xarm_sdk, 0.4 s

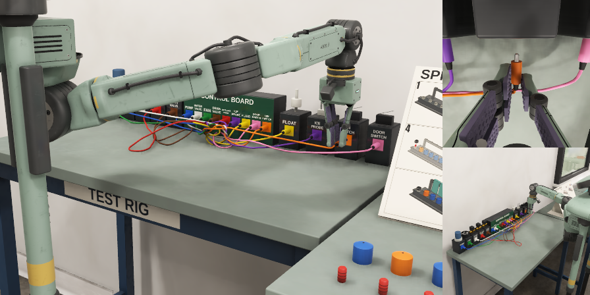R 814 -288 64, 7 1 -100, 13 -99 -1, 12. Base. Camera -339 -953 394, 72 65 -26, 67 -74 1
arm.set_servo_cartesian([814.5, -287.8, 64.3, -179.6, -3.8, 7.3])
arm.set_gripper_position(82)
base.move(0.0, 0.0, 0.0)

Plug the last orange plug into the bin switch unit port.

arm.set_servo_cartesian([828.0, -286.4, 63.8, -180.0, -3.8, 7.7])
arm.set_gripper_position(48)
